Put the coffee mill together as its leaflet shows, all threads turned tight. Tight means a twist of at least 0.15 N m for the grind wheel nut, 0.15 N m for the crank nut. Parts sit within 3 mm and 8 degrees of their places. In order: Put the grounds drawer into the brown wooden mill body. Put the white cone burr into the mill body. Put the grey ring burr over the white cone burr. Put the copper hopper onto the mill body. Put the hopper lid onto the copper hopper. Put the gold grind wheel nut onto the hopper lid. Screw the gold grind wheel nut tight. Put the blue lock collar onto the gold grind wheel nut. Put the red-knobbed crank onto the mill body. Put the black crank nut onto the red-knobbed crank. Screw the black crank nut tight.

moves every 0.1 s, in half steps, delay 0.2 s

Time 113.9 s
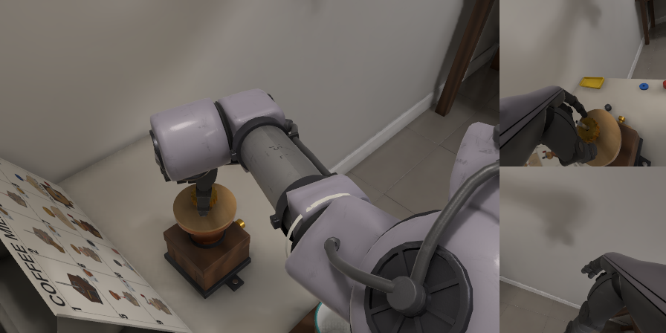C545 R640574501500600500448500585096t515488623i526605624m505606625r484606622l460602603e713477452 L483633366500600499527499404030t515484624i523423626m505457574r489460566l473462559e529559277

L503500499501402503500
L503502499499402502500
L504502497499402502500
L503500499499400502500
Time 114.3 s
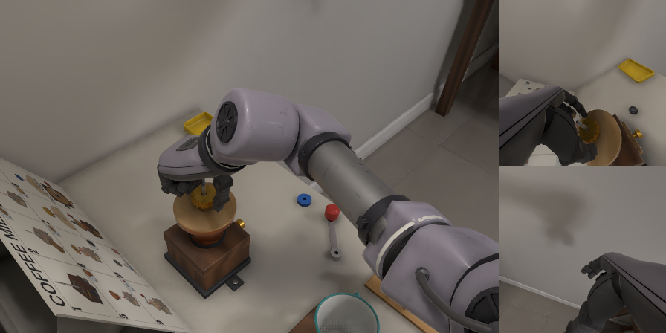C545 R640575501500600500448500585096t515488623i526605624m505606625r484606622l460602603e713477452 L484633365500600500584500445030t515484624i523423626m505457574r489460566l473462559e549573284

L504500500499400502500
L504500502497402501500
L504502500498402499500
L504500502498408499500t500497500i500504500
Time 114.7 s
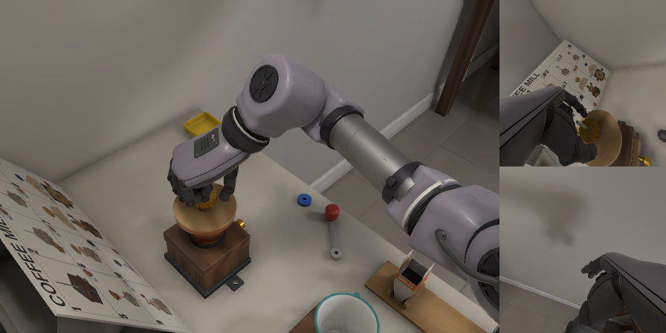C545 R640574501500600500448500585096t515488623i526605624m505606625r484606622l460602603e713477452 L485633365500600501599500515030t515484624i523423626m505457574r489460566l473462559e560583303

L504498502498416499500t500495500i499505500
L503500504497434501500i499505500
L502500501497452501500t500496500i499505500
L502500501498472499500t500496500i499505500
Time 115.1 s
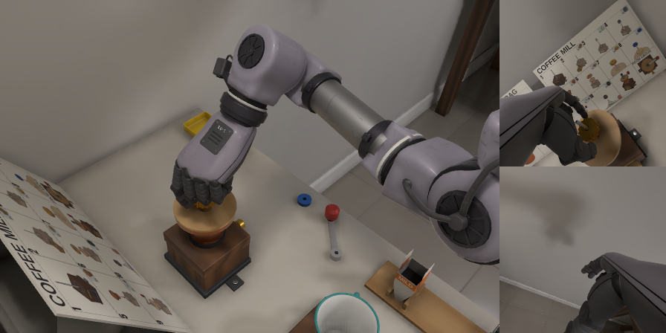C545 R640574501500600500448500585096t515488623i526605624m505606625r484606622l460602603e713477452 L485633365500600501568499573026t515482624i523426626m505457574r489460566l473462559e557586322

Li500501500
Li500505499
Lt501492498i499510497m500500498r500500498l500500498
L500502500500498500500t502487497i499515496m500500497r500500497
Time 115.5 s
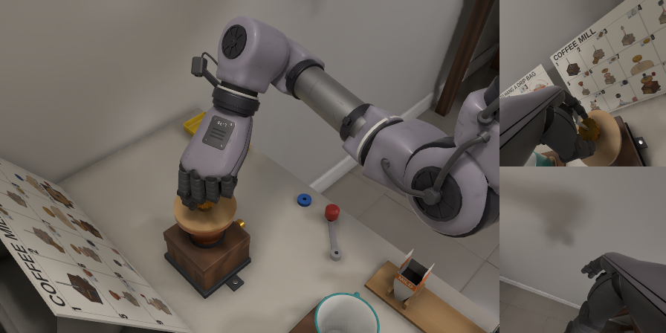C545 R640575501500600500448500585096t515488623i526605624m505606625r484606622l460602603e713477452 L486633365500600500549500587021t514479624i523429626m505457574r489460566l473462559e554585328

Lt502487497i499515496m500500497r500500497l500500497
L502500501t502486497i499515496m500500497r500500497
L500500500500522500500t503479495i498523493m500500497r500500497l500500498
L499500497501562498500t504471491i498530489m500500497r500500497l500500498
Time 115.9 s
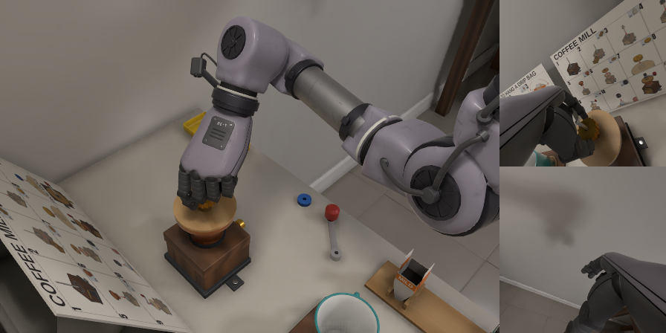C545 R640574501500600500448500585096t515488623i526605624m505606625r484606622l460602603e713477452 L486633365500600500548500588020t514478624i523430625m505456571r489460563l473462557e554585328

L499500497501588498500t504470490i497530488m500500497r500499497l500500498
L498500499500596500500t505470490i498531488m500500497r500499497l500499498
L498500499500598500500m500500497l500499498
L496500498502598501500m500500497r500499498l500499498
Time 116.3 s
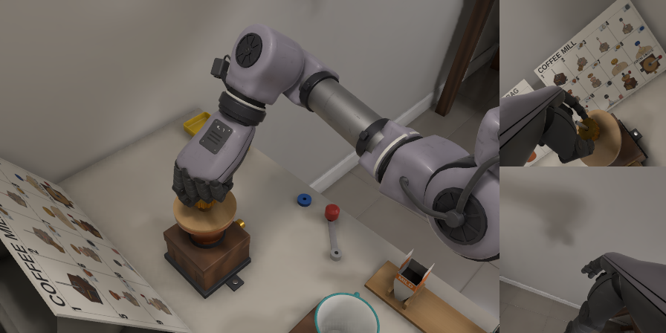C545 R640574501500600500448500585096t515488623i526605624m505606625r484606622l460602603e713477452 L485633365501600500583500556018t513477624i522431625m505456567r488459558l473462554e560585315

L496500498502596501500
L497500501500598500500t506470490m500499499r500499499l500499499
L497500501501598498500
L497500501503598499500
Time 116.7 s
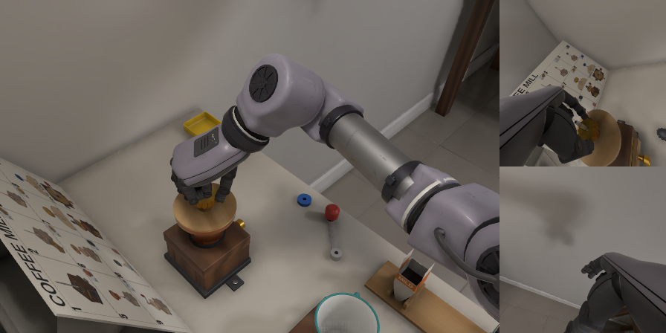C545 R640574501500600500448500585096t515488623i526605624m505606625r484606622l460602603e713477452 L484633365500600499600500495019t513477624i522431625m505456563r488458556l473461552e559581299

L497500501503588499500
L499500502501570498500
L499500502501558498500
L499500502501554498500
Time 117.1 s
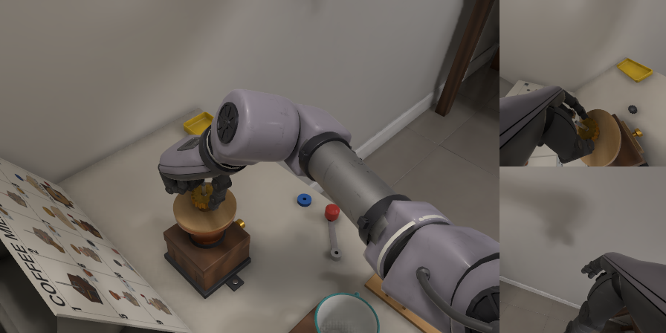C545 R640575501500600500448500585096t515488623i526605624m505606625r484606622l460602603e713477452 L484633365499600499573500431019t513477624i522431626m505455563r488458556l472460551e545570281

L499500502501552498500
L498500504501554498500
L498500504501554498500
L499500502498552499500
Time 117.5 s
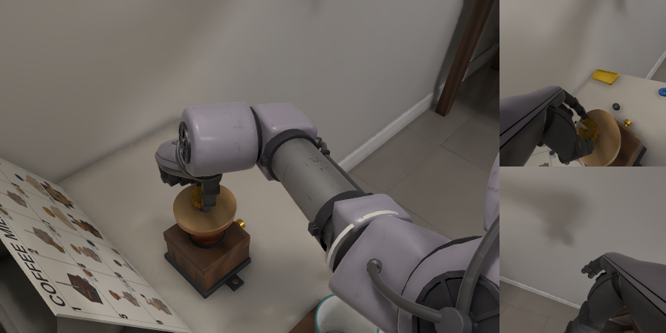C545 R640575501500600500448500585096t515488623i526605624m505606625r484606622l460602603e713477452 L484633366499600499538500408019t513477624i522431626m505455563r488458556l472460551e534562277

L499500502498554499500
L501500503499554497500t506469490r500499500
L501500503501554498500
L501500503500554500500
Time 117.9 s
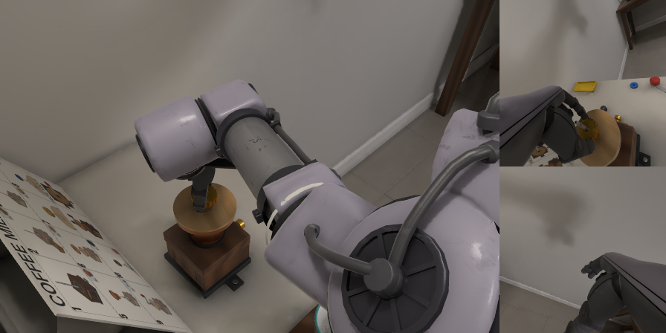C545 R640574501500600500448500585096t515488623i526605624m505606625r484606622l460602603e713477452 L484633366499600499499499400019t514477624i522431625m505455563r488458556l472460551e523556279

L501500503498554499500
L503500504499554497500
L504500502499554497500
L502500501498552499500
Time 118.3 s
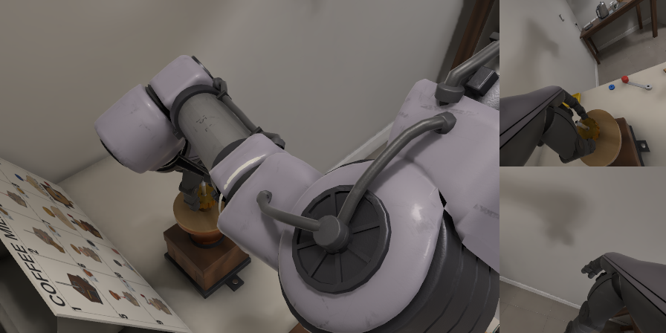C545 R640575501500600500448500585096t515488623i526605624m505606625r484606622l460602603e713477452 L484633367499600500459499409020t516478624i522431625m505455563r488457556l472460551e518557286

L502500501500544500500
L502500501500532500500
L503500499498522499500
L500500500500496500500t500468489
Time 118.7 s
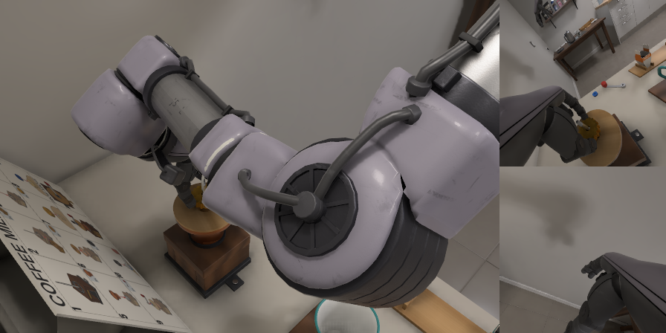C545 R640574501500600500448500585096t515488623i526605624m505606625r484606622l460602603e712477452 L484633367499600500429500430020t518478624i522431626m505455563r488457556l472460551e516562295

hold
hold
L499500502500502500500
hold
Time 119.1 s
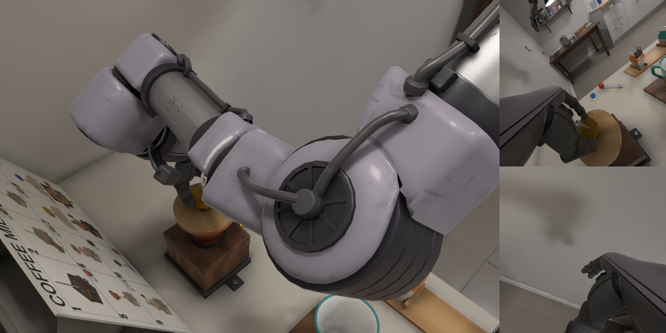C545 R640575501500600500448500585096t515488623i526605624m505606625r484606622l460602603e713477452 L484633367499600500427500432020t517478624i522431626m505455563r488457556l472460551e516562296

Lt501469490i498529488m500500499
Lt499479494i498519494m500499500
Lt499491500i500503501m500500503r500501501
Lt498513503i501484503m500501507r500502504l500501502
Lt498530500i503467500m500501508r500501505l500501504
L502502501t500531498m500500506r500501505l500500506
